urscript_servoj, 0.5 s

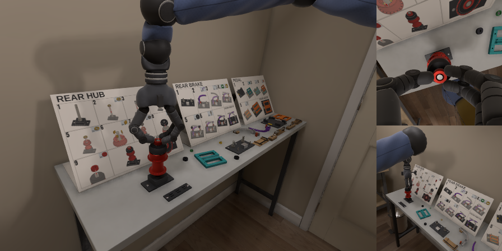R joints 117 37 -124 94 -73 22 -80, 822 -287 150, -3 0 -100, -72 -70 2, 17, tips 0 -21 158, 15 18 160, -15 19 160. Torso joints 674. Base. Camera 548 162 421, 34 -86 -38, -92 -39 7
servoj([2.0482, 0.6380, -2.1569, 1.6407, -1.2751, 0.3789, -1.4036])
rq_move(227)
set_thumb([0.000, -0.021, 0.158])
set_index([0.015, 0.018, 0.160])
set_middle([-0.015, 0.019, 0.160])
set_torso([0.674])
set_base([0.000, 0.000, 0.0000])

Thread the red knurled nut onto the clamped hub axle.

servoj([1.9774, 0.6885, -2.0359, 1.6362, -1.3385, 0.3285, -0.4537])
rq_move(252)
set_thumb([0.000, -0.014, 0.155])
set_index([0.015, 0.011, 0.157])
set_middle([-0.015, 0.010, 0.155])
set_base([0.000, 0.000, -0.0004])
